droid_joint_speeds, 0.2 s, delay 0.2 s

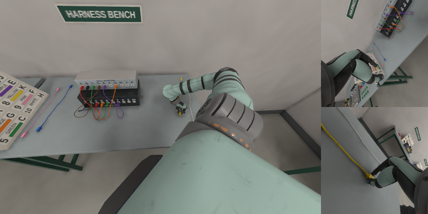R joints 16 77 -50 100 113 -118 -150, 220 -476 13, -9 14 -99, -83 -55 0, 2, tips 13 27 105, 14 47 106, 6 37 57. L joints 66 87 -51 105 112 -68 7, 499 325 353, 17 18 -97, -72 70 0, 15, tips 13 -20 104, 13 -59 105, 5 -36 62. Torso joints 359. Base. Head -49 51. Camera 56 -57 633, 39 -47 -79, -75 -66 2

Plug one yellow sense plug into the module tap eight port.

[0.04, 0.19, 0.01, 0.19, 0.18, -0.05, 0.09, 1.00, 0.000, 0.000, 0.000, 0.000, 0.000, 0.000, 0.000, 0.001, -0.011, 0.00, 0.00, 0.00, 0.00, 0.00, 0.00, -0.01, 0.81, 0.000, 0.000, 0.000, 0.000, 0.000, 0.000, 0.000, 0.000, 0.000, 0.000, 0.000, 0.000, 0.00, 0.00, 0.00]
